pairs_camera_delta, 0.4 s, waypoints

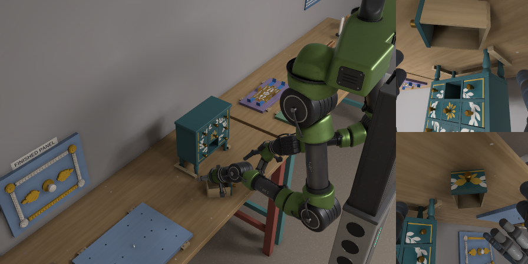R 225 159 1871, -61 67 42, 12 61 -78, 124, tips 0 -71 145, 12 70 147, -12 70 147. L 78 194 1800, -4 19 98, -100 7 -5, 126, tips 0 72 145, 12 -71 147, -12 -71 147. Base. Camera 1375, -2 -79 -61

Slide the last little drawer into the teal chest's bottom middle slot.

R: position x=-57 y=+26 z=-2 rotation rx=-0.5 ry=+0.3 rz=-0.4 grip=+1 thumb thumb_x=+0 thumb_y=+0 thumb_z=+0 index index_x=+0 index_y=-1 index_z=+0 middle middle_x=+0 middle_y=+0 middle_z=+0 | L: position x=-38 y=-78 z=-27 rotation rx=+0.6 ry=+0.6 rz=-0.1 grip=+1 thumb thumb_x=+0 thumb_y=+0 thumb_z=+0 index index_x=+0 index_y=-1 index_z=+0 middle middle_x=+0 middle_y=+0 middle_z=+0 | base forward=+0 left=+0 turn_left=+0.0
